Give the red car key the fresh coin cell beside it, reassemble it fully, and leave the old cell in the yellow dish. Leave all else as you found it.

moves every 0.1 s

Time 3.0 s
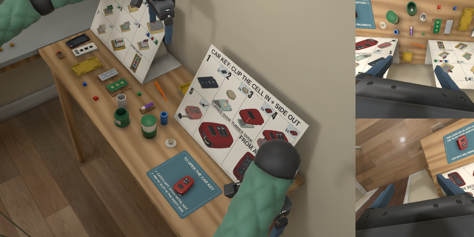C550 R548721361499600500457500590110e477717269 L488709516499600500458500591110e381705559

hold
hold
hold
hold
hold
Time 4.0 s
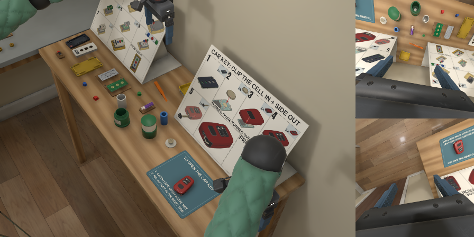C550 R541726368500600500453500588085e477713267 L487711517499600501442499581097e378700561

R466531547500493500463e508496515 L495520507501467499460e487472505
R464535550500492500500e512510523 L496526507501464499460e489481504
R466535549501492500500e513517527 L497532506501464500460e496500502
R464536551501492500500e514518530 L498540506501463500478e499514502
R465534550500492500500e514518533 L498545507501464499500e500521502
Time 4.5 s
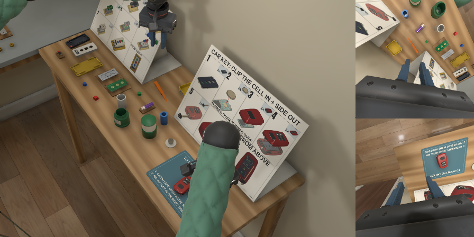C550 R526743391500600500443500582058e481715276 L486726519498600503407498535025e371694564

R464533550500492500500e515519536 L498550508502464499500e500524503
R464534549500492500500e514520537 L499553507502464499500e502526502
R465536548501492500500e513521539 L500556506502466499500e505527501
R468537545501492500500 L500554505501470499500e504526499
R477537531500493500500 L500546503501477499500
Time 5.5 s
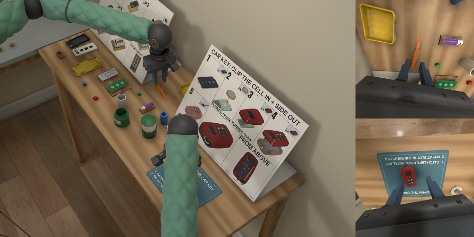C550 R505771421500600500428500569058e488729296 L486772524498600505409500458025e368714566

hold
hold
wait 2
R499498499 L499497499
R498497499 L498496499
hold
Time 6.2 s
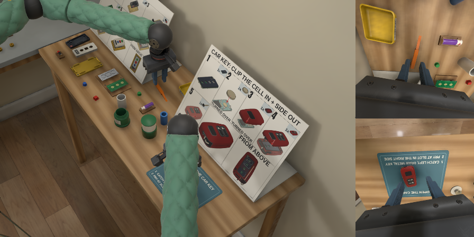C550 R505771421500600500428500569058e488729296 L486771524497600505409500457025e368714566

R499498499
hold
hold
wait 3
R505500496 L499507499e505504497
R510502492 L499515499e505506497
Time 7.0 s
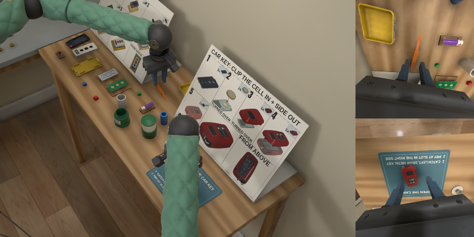C550 R506771420500600500428500569058e488729296 L485773524497600505409500458025e368714566

R508508492 L499517499
R502514497 L499514499
R500515500 L499511499
R499514500 L499511499
R498509500
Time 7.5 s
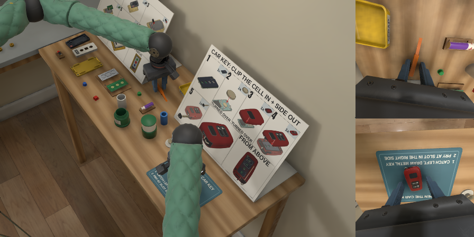C550 R508779418500600500428500569058e487732294 L485781523497600505409500458025e369717566

L499501500
hold
R499498499500500500492 L499499500500500499492
hold
hold
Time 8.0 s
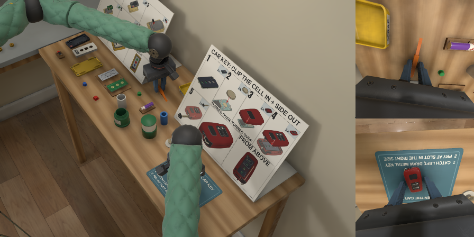C550 R508779418500600500428500569050e486732294 L486781523498600505409500458017e368718566

R500499500500500500492 L499498499500500500493
hold
R499498500500500500492 L499499500500500500495
hold
hold
hold
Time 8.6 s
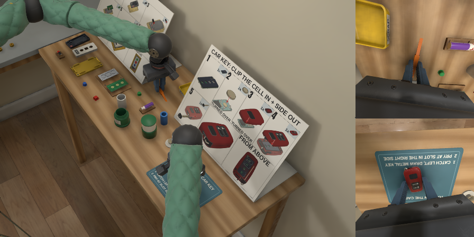C550 R508779418500600500428500569040e486732294 L485781523498600505409500458011e368718566

R499499500500500500492
hold
hold
hold
L499482499500501500500
L498464497500503500500
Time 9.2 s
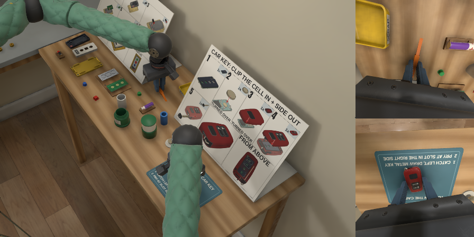C550 R508779419500600500428500569039e486732294 L485779523498600505409500458011e368717566

R499498499 L492449485500512501500e506481498
L485447473499523501500e506477498
L483451464499534501500
L483463463498540502500
L488477464498543503500
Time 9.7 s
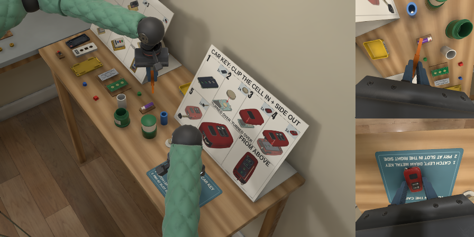C550 R508779418500600500428500569039e486733294 L479756510499600504400499502011e368707566

L492488469498543502500e514499493
L495496471498544502500e515499492
L496498474498543502500
L496501473498544502500
L497499474498544501500
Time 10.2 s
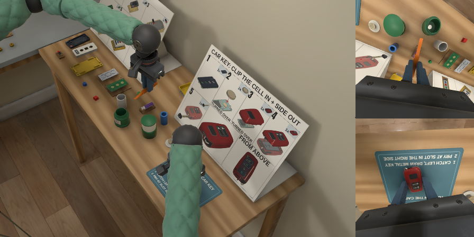C550 R508779418500600500428500569039e486732294 L477753495498600503431496573011e373706564

L497501474498543501500e516504491
L497501474498543501500e514503492
L497501475498543501500e514504492
L497502475498543501500e515507491
L498500474498543500500e515506491
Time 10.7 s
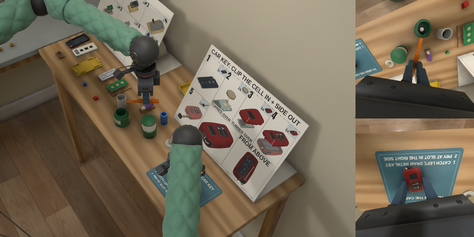C550 R508779418500600500428500569039e486732294 L476754482497600501503499600011e379707560

L497502475498543500500e516507490
L497501475498544501500e516507490
L497501475498543501500e516506490
L497501474497544500500e516506489
L497500475497543500500
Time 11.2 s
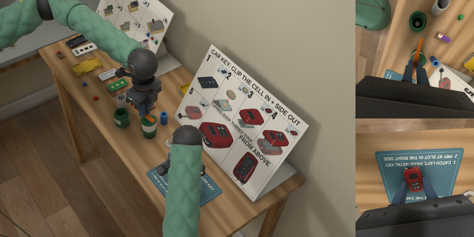C550 R508779418500600500428500569039e486733294 L475756468497600500573502568011e386708556

L497501475498543500500
R499496501500501500500e502498506 L497501476498542500500
R499485501501506502500 L497501475498543499500
R498475500502512505500 L497501476497543499500
R497477500502522511500 L496502475497543499500e515506487
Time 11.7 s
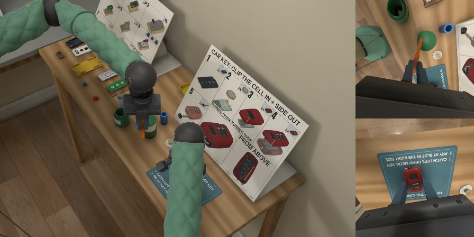C550 R508774418497600502434497575039e487731294 L474757455497600498600503497011e393711551

R497483501502531516500 L496504475498543500500
R498489502502536520500 L497509477498543499500
R497494502501537521500 L497519480498541499500
R498491504501538521500 L498531487498536499500
R498490504502538521500 L498541493498528500500
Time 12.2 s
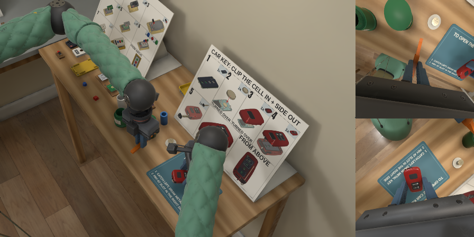C550 R507769419468594516494482598039e485733292 L473765444496600498572502430011e399716545

R499491504502538521500 L498537498498518500500e502521497
R499491504502539521500e494512486 L498526499499510499500
R500491504502537521500e493507484 L499516501
R501488504502537520500 L499513501500501500500
R501492504502534518500 L499509501500501500500
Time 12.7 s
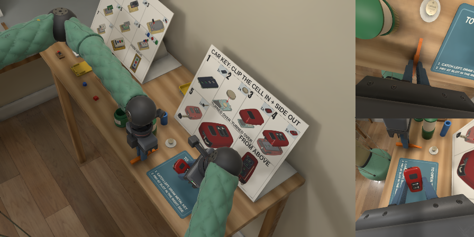C550 R508765421456577546563491577039e480738281 L473780444495600497558500419011e398723545

R502493504501528515500 L499503500
R501495502501517510500
hold
hold
hold
hold
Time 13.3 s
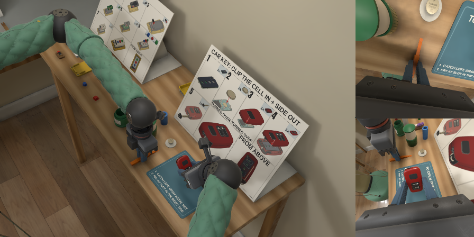C550 R508763422459571558582500557039e478739276 L473781444496600497558500418011e398724545

hold
R498499501
L498498501
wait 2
L499499500
L499499500500500500514
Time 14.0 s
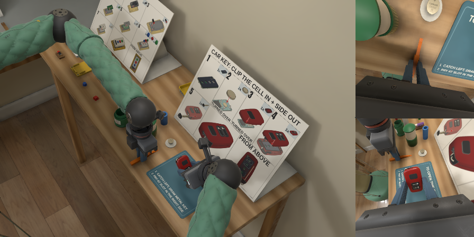C550 R508763422459571558582500558039e478739276 L473781444496600497558500418011e398724545

hold
hold
R498498501
L499496500
L499483500
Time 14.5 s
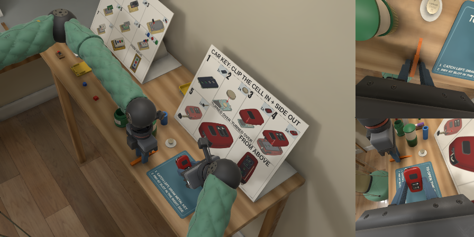C550 R508763422459571558582500558039e478739276 L473781444496600497558500418025e398723545

R499498500 L501466500498500499500
L511450496490500492500
L522443492480499484500
L532445489471499477500e476519517
L537451488467499473492e474533515
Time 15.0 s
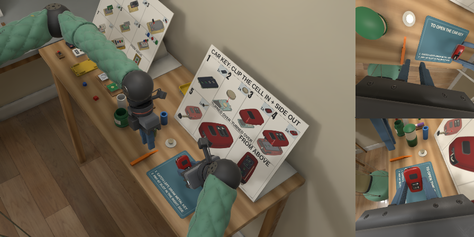C550 R508763422459571558582500558039e478739276 L481757441515595472555469423025e392722551

L537464485469499475500e481541507
L536477481474499479500e491543498
L527497480484499487492e502533491
L518512481493499494493
L511517483498500498495
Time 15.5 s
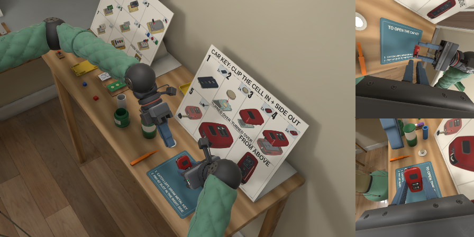C550 R508763422459571558582500558039e478739276 L497749433540571443541430442009e388738550

L508515486
L503509492
hold
hold
hold
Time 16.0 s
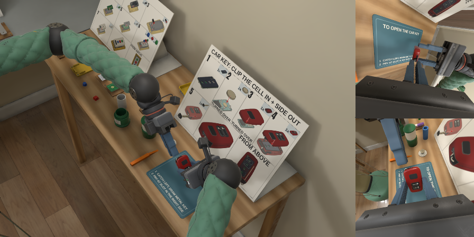C550 R508763422459571558582500558039e478739276 L500754428541571442541429442006e390740548

L499499500
hold
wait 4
L500501498
L502503497500500501500
L502504496
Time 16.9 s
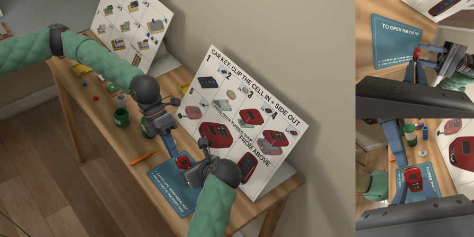C550 R508763422459571558582500558039e478739276 L500756427540571442541429442006e391741547

L502503497
L502501499
L503499501
L504499502
L503500502
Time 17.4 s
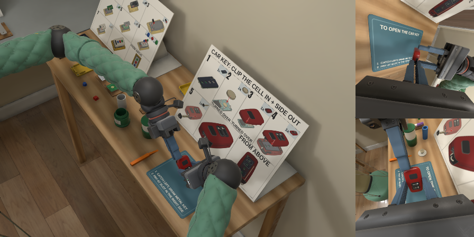C550 R508763422459571558582500557039e478739276 L502757426540571442541430442006e392741546

L502500501
hold
hold
hold
L500500500500500500494
hold
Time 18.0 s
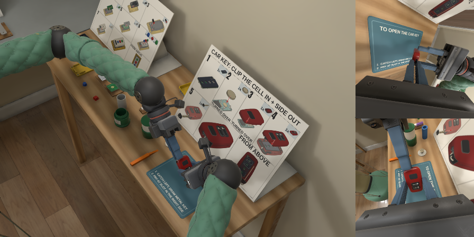C550 R509763422460571558582501557039e478739276 L503757427539571442541430442005e393742545

hold
hold
hold
hold
L499499500499501501500
L499499500497505504500
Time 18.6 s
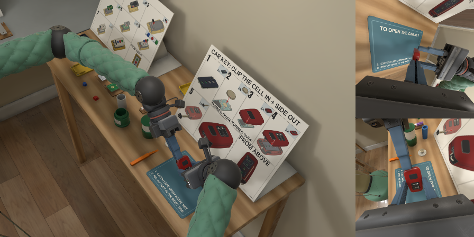C550 R508763422459571558582500557039e478739276 L503757427539571441541430442003e393742545

L499499500495508506500
L499499500494510508500
L499499500494509508500
L499499500495509507500
L498499500496506505500
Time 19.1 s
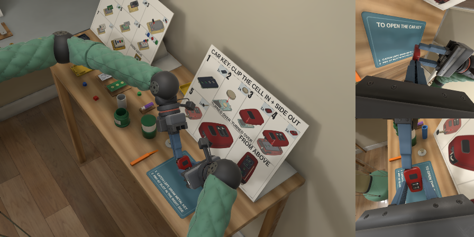C550 R508763422460571558582501557039e478739276 L502757427518568429541429442003e395745542

L497497501498503503500
L497496502
L496495503
L496494504
L496494503
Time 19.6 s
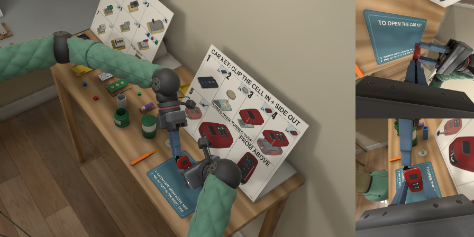C550 R508763422459571558582500558039e478739276 L501755428516568428541430442003e395745542

L497496503
L497497502
L498498501
hold
hold
L494491506e499497502
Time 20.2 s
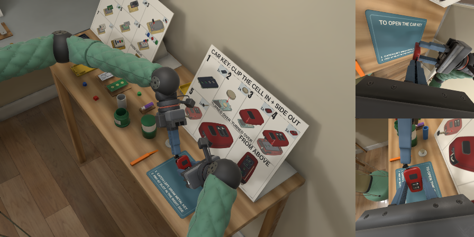C550 R508763422459571558582500558039e478739276 L501754429516568428542430442003e394745543

L490484512e495493507
L488479516
L488480515
L489481515501500499500
L489486512503499498500
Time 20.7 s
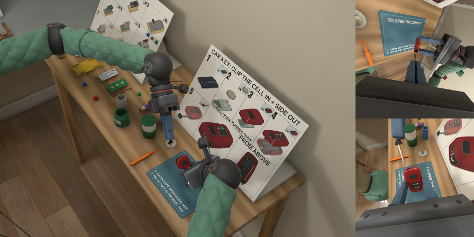C550 R508763422459571558582500558039e478739276 L496745436517569429541430442003e390740548

L490500504512496494500
L492514497520492489500
L494521492524490486500
L494521492525489485500
L493520493526489485500
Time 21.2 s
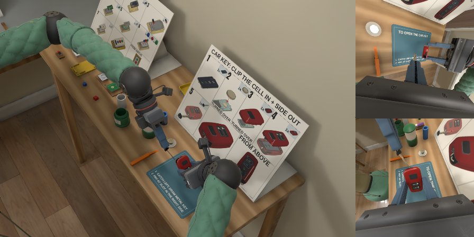C550 R508763422459571558582500558039e478739276 L492754434541583462538446425003e390730551

L493519494526489485500
L493519494526489485500
L493518493526489485500
L492517493526488486500
L491516493526488485500
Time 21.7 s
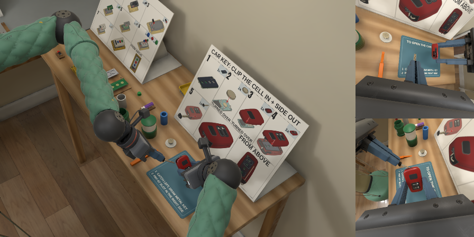C550 R508763422459571558582500558039e478739276 L489764431566575510544473414003e401723542

L491516493526489485500
L491515493525489486500
L491515493524489487500
L491514493523490488500
L493512495516493491500
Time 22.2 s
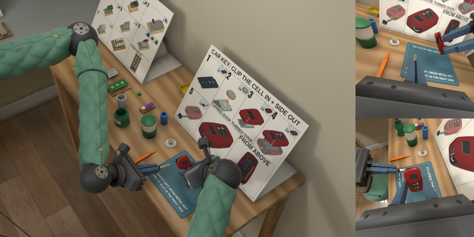C550 R508763422459571558582500558039e478739277 L485772427575545548555497417003e418721523

L495510497509496495500
L497509500504498498500
L498509500502499499500
L498510500
L498509500
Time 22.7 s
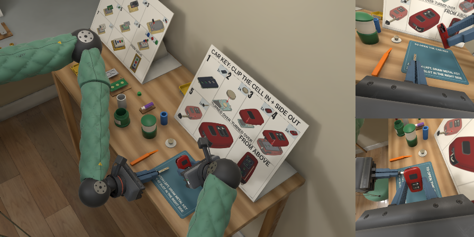C550 R508763422459571558582500558039e478739277 L485777427575539553558500418003e422723517

L499505500
hold
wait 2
L499499500500500500513
hold
hold
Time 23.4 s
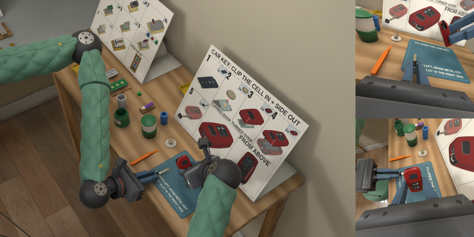C550 R508763422459571558582500558039e478739277 L485779426575539553558500418016e422724516

hold
L496493500497500504508e498498503
L490482498493500510500
L485479502489500515500
L480486511487500518500
